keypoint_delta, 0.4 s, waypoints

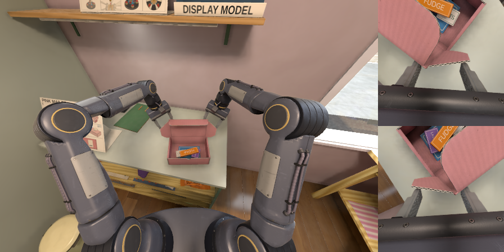R 122 498 505, -26 97 -1, -85 -22 48, 70. L -130 498 502, 26 97 1, -83 22 -51, 70. Base. Head 0 46. Camera 697, 0 72 69, 100 0 0

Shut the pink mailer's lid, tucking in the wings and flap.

R461501494500500501500499501 L539500496501500501501500501 B500500500
